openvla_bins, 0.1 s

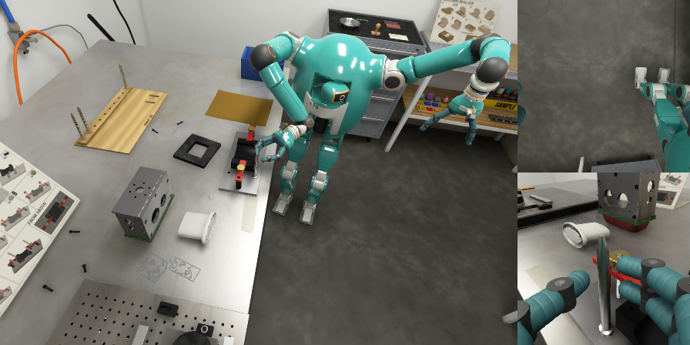R 11 -63 1099, -75 58 -31, -66 -61 45, 22, tips 0 -20 145, 12 19 146, -12 19 147. L 647 -136 1003, -7 66 75, -93 -31 18, 126, tips 0 75 145, 12 -74 147, -12 -74 147. Base. Camera 1804, 8 -66 -75

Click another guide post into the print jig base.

134 122 127 128 128 128 44 128 128 128 128 128 128 128 128 128 128 128 128 128 128 128 255 128 128 128 128 128 128 128 128 128 128 128 128
